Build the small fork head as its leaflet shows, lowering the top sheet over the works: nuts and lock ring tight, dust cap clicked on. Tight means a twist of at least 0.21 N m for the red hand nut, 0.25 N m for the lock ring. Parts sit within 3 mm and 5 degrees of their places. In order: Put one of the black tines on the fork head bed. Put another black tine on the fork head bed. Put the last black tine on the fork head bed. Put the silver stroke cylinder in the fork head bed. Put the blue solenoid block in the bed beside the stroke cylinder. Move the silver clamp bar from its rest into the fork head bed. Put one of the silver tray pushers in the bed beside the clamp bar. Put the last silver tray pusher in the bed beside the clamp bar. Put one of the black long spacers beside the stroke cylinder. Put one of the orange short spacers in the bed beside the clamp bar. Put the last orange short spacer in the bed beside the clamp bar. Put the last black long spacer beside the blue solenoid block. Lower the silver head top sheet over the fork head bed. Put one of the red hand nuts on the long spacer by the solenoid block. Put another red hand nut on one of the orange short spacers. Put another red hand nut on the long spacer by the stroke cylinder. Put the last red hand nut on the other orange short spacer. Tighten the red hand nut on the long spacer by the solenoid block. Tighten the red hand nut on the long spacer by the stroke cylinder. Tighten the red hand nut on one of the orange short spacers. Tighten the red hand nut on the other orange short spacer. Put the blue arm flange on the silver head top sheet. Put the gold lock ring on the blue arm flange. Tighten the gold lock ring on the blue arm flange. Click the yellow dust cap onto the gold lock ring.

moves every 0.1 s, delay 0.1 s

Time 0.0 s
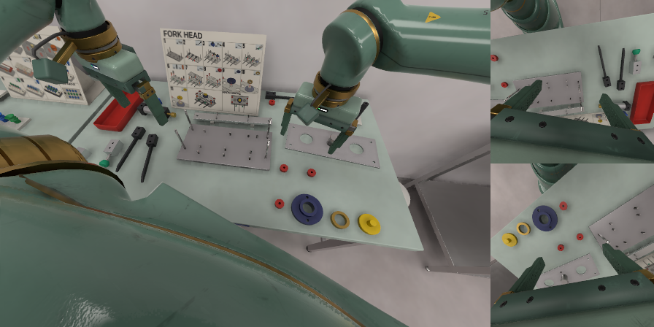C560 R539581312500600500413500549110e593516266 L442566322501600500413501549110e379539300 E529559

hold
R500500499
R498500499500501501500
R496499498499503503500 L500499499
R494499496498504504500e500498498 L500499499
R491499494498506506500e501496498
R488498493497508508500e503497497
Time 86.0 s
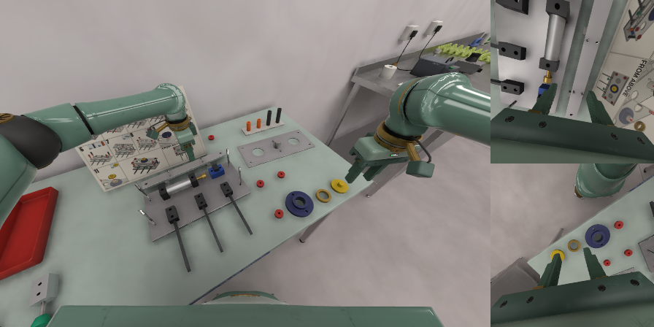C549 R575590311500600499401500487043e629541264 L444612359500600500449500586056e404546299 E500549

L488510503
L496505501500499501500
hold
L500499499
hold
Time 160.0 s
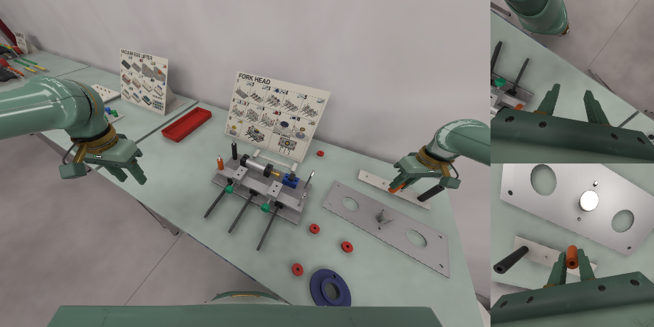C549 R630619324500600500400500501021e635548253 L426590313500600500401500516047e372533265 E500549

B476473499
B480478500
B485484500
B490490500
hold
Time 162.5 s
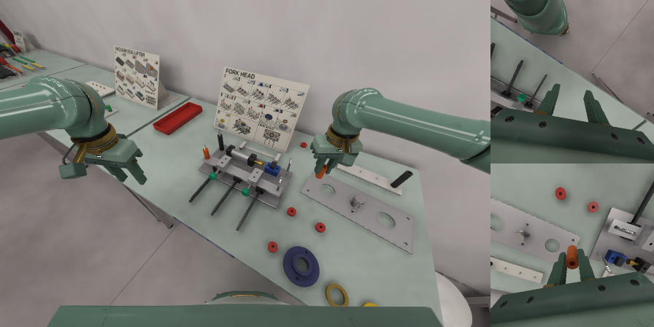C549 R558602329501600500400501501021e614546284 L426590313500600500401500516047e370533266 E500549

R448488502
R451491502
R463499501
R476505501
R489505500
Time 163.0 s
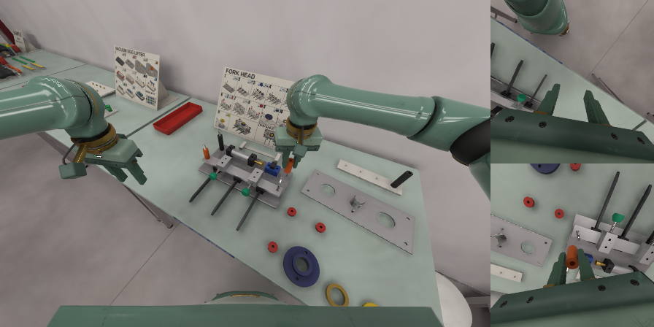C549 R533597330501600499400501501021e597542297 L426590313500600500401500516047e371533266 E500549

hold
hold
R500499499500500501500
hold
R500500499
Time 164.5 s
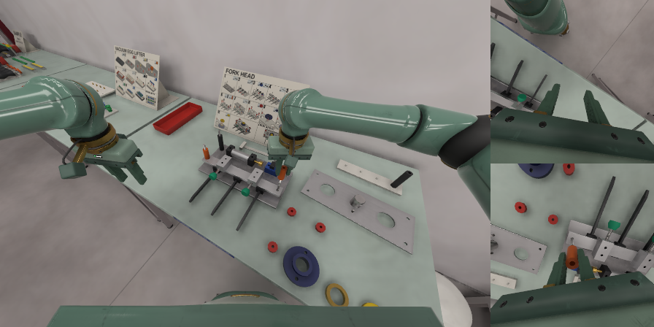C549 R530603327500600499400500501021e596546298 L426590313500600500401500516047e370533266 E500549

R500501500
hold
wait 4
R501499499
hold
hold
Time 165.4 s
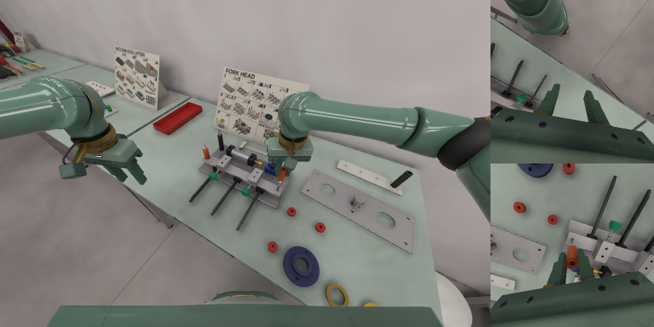C549 R530603327500600499400500501021e596546297 L426590313500600500401500516047e370533266 E500549

hold
R500509499
R500519499
R500525500
R500525500
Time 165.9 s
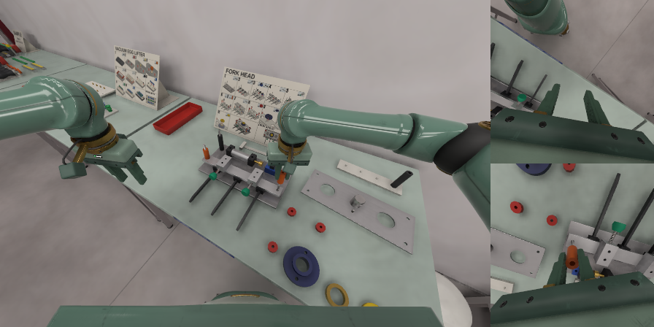C549 R530610327500600500400500501021e595550297 L426590313500600500401500516047e370533267 E500549

R500527499
R500524499
R500517499
R500511499
R500505499
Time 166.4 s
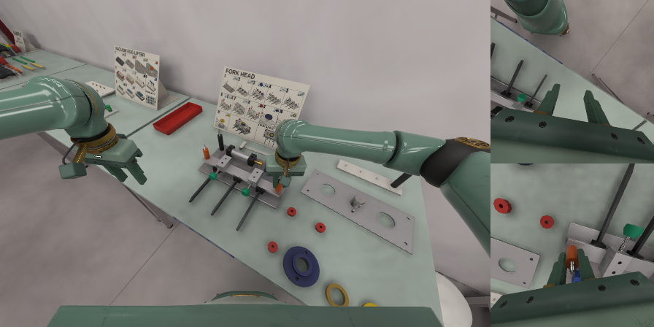C549 R530621327500600500400500501021e595557296 L426590313500600500401500516047e370533266 E500549

hold
hold
R500500499500499500514
R500500499500500500513
hold
hold
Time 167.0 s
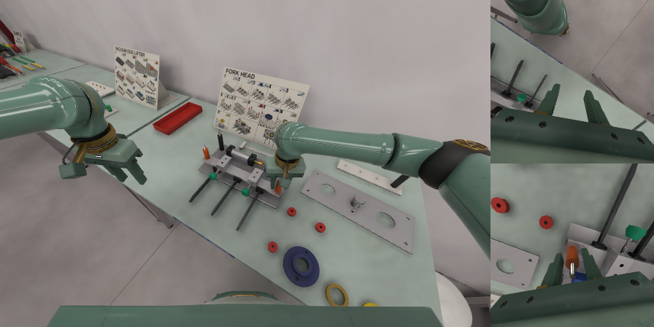C549 R530621327500600500400500500034e595557296 L426590313500600500401500516047e370533266 E500549

R500497500
R500484500
R501470500
R502457499
R505449499
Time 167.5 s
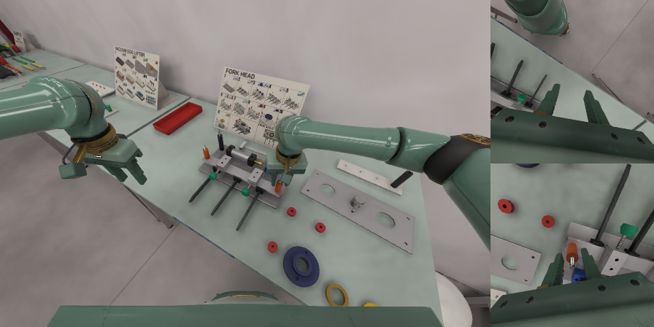C549 R530613327500600500400500501034e596550297 L426590313500600500401500516047e370533266 E500549

R514448501e512470497
R525453502499499500506
R539464504
R548475504
R554486505
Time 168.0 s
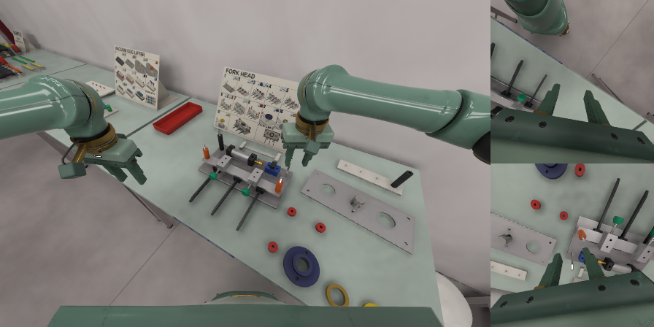C549 R543589328499600500400499500040e607537291 L426590313500600500401500516047e370533266 E500549

R556493505
R556497505
R557499505
R557500505
R556500506
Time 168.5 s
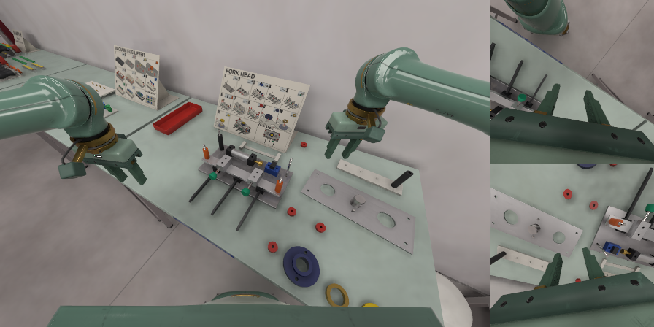C549 R572586330499600499400499500040e622538276 L426590313500600500401500516047e370533266 E500549

R556500505
R556500505
R556500505
R556500505501500499500
R555500505
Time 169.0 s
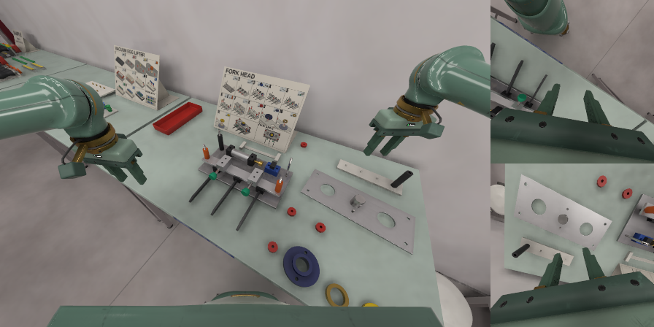C549 R602587333499600499400499500040e629539266 L426590313500600500401500516047e370533266 E500549

R556501505
R555503506
R555506506
R552513505
R548523505
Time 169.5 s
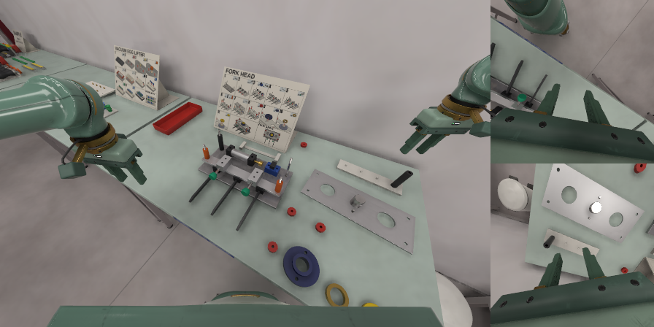C549 R632589336499600500400499500040e629541264 L426590313500600500401500516047e370533266 E500549

R538534504
R527541504
R515537502
R505528501
R501515501
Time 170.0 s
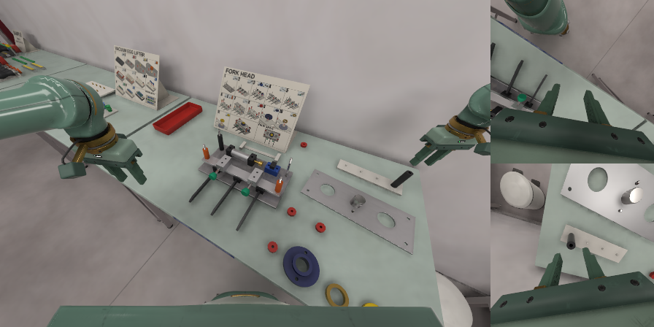C549 R647606337499600500400499500040e627548268 L426590313500600500401500516047e370533266 E500549

hold
hold
R499500500
hold
hold
R499510499500501500500
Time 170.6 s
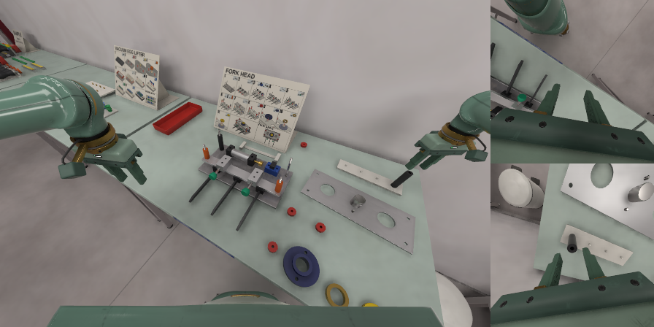C549 R647609337500600500400500500040e627549268 L426590313500600500401500516047e370533266 E500549

R499521498
R500526498
R500525499
R500520500
R500513500
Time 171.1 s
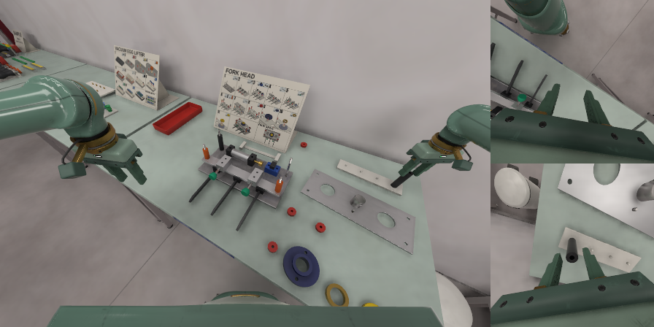C549 R647620337500600500400500501040e625553269 L426590313500600500401500516047e370533266 E500549

R499506499
hold
hold
hold
R500500500500500500460
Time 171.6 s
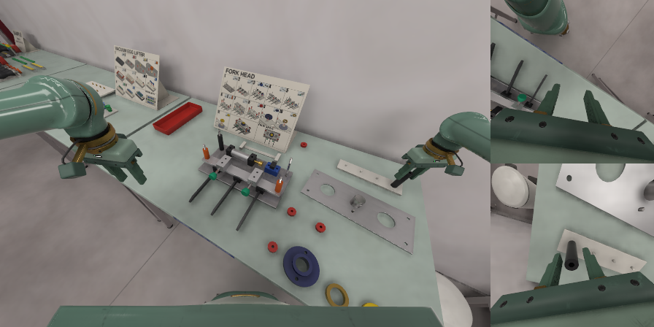C549 R647622337500600500400500501040e625554269 L426590313500600500401500516047e370533266 E500549

hold
hold
hold
R500493500
R500482500
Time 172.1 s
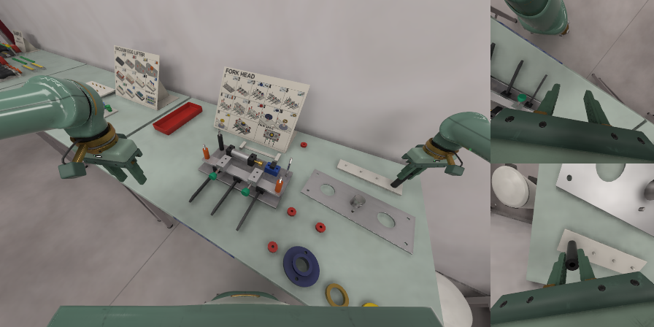C549 R647622337500600500400500501021e625554269 L426590313500600500401500516047e370533266 E500549

R500474500
R500473499
R501480499
R500490500
hold
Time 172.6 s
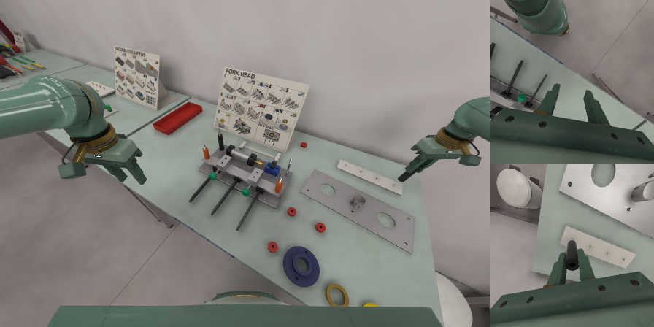C549 R647611337500600500400500501021e627550268 L426590313500600500401500516047e370533266 E500549

hold
R500500499
R492498500
R479494502
R464490505
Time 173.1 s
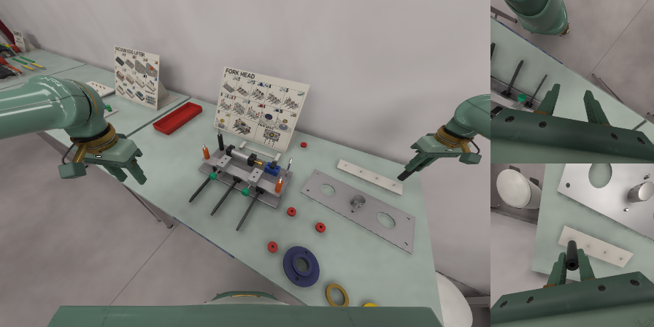C549 R643610337500600500400500501021e627549267 L426590313500600500401500516047e370533266 E500549

R453488506
R447487506500500501500
R446487506e496493508
R445487507
R445486507
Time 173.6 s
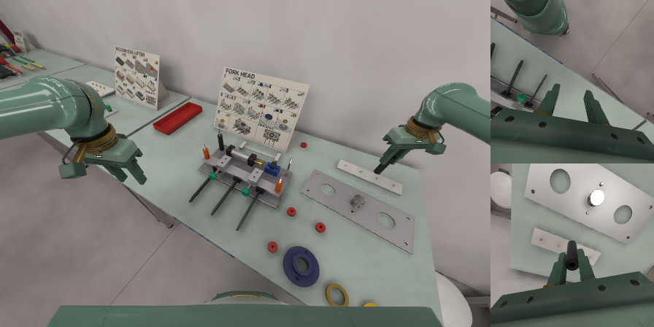C549 R616604341500600501400500501021e626547270 L426590313500600500401500516047e370533267 E500549

R445486507
R445486507
R444486508
R445487507
R445487507
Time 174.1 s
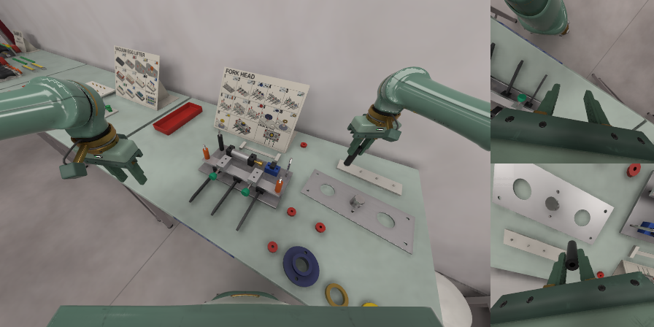C549 R587597346500600500400500501021e618545280 L426590313500600500401500516047e370533267 E500549

R445486507
R445487507
R446487507
R447487506
R447489506
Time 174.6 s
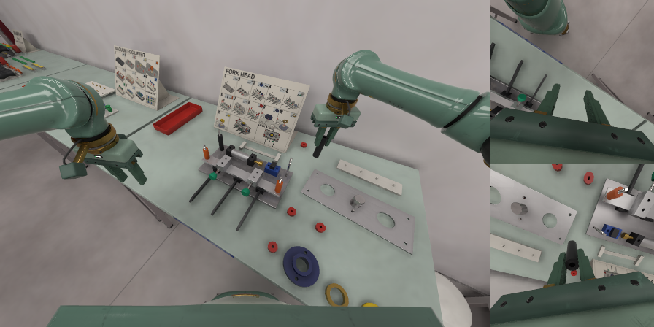C549 R558591350500600500400500501021e603540294 L426590313500600500401500516047e370533266 E500549

R453494505
R466502504
R481504502
R493503501
hold
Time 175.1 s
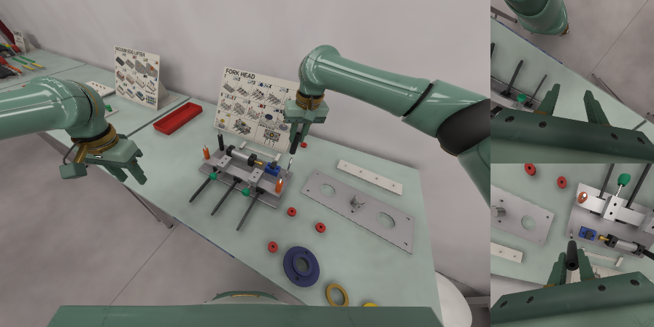C549 R543591352500600500400500501021e592540300 L426590313500600500401500516047e370533266 E500549

hold
hold
R500501492
R500502486
R501504489
R500505496
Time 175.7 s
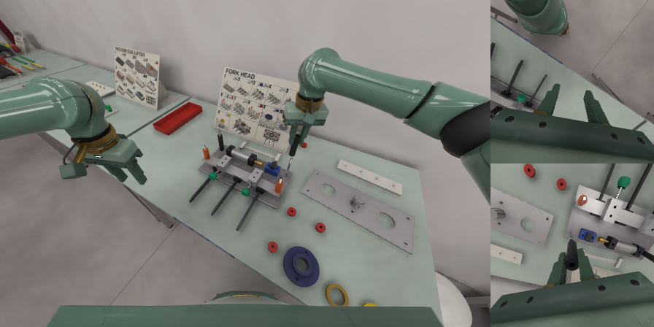C549 R543591349499600501400499501021e595540298 L426590313500600500401500516047e370533266 E500549

R500506501
R500506501
R501505500
R500505499
R500504499
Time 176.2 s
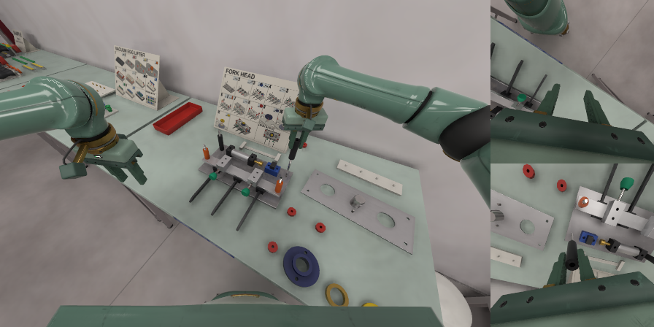C549 R543595349500600500400500501021e595542298 L426590313500600500401500516047e370533266 E500549

R500503499
R500501500
hold
hold
R500500499
R500502499
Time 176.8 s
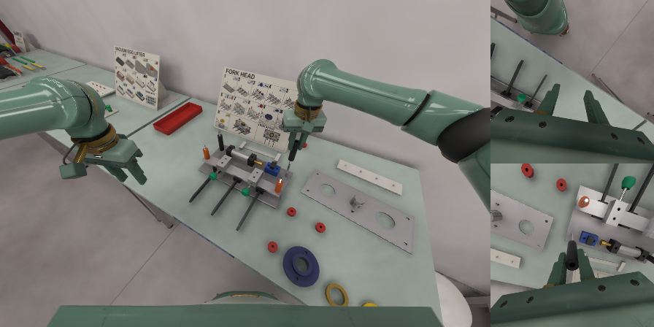C549 R543596349499600500400499501021e595543298 L426590313500600500401500516047e370533266 E500549

R500510499
R500520500
R500526500
R500528499
R500528499
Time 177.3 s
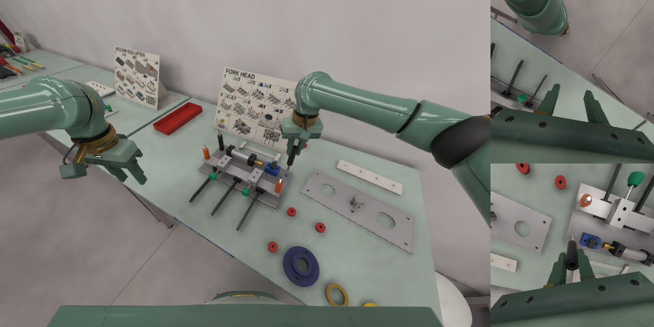C549 R543605349500600500400500501021e594549298 L426590313500600500401500516047e370533266 E500549

R500528499
R500527499
R500526499
R500520499
R500513499
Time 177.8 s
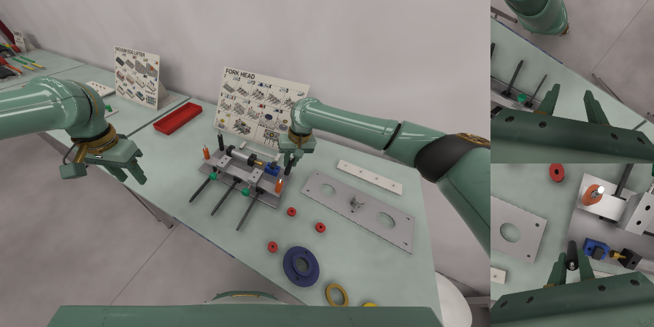C549 R543620348500600500400500501021e593556297 L426590313500600500401500516047e370533266 E500549

R500506499
hold
hold
R500500499500500500515
R500500499500500500513
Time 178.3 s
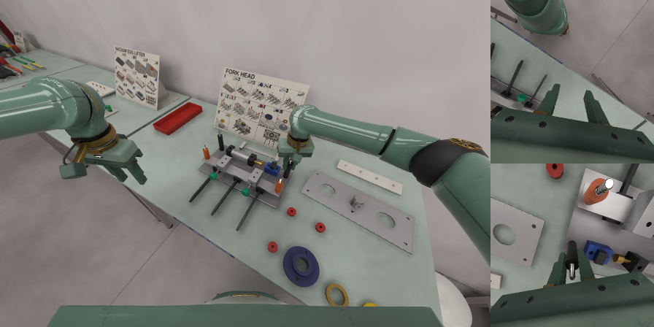C549 R543622349500600500400500501023e592557297 L426590313500600500401500516047e370533266 E500549

hold
R500499500
R500492500
R500480500
R501466500
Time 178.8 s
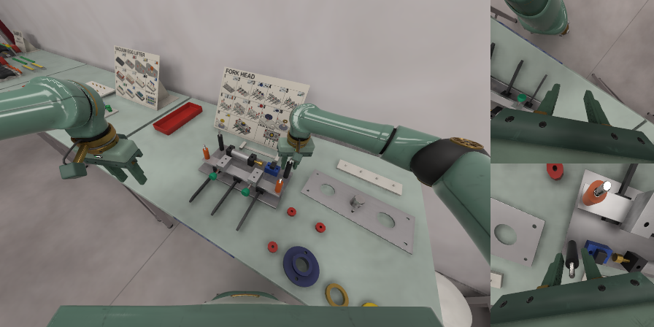C549 R543619348500600500400500501034e593555297 L426590313500600500401500516047e370533266 E500549

R502455499
R509453495
R521459489500501500500
R533469483500502500520
R541479480499503500500
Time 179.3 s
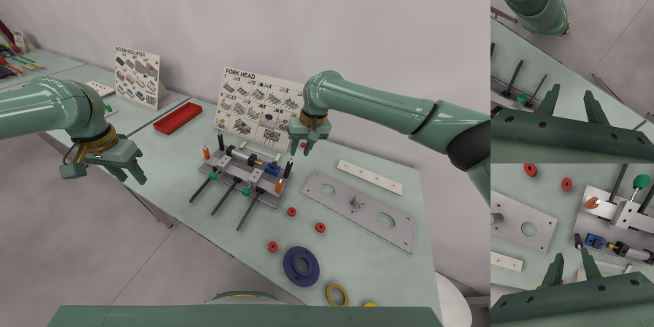C549 R550598344499600501400499502049e603543294 L426590313500600500401500516047e371533266 E500549

R546488478
R547495477499502500500
R548498476499503500500
R548500476
R548503476499502499500
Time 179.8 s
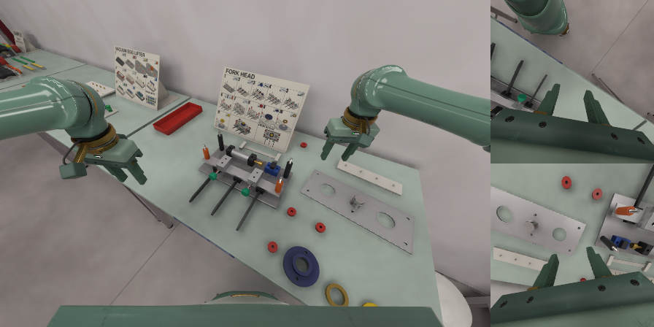C549 R575594332499600501400499506054e621541277 L426590313500600500401500516047e370533266 E500549

R547506476500503499500
R545512477500503500500
R543520478499502500500
R536529482499502500500
R526537487500502500500
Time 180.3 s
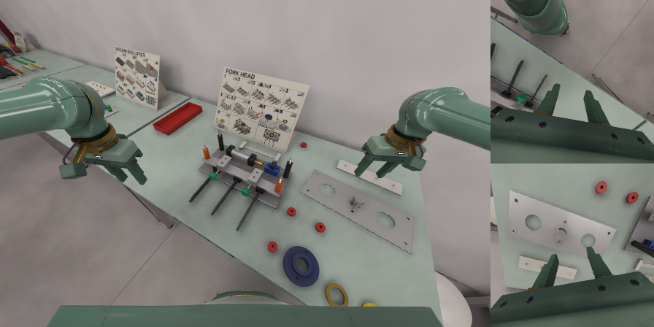C549 R597603321499600500401499511054e632544258 L426590313500600500401500516047e370533267 E500549

R516537492500502499500
R508530496
R502518498
R500508499
hold
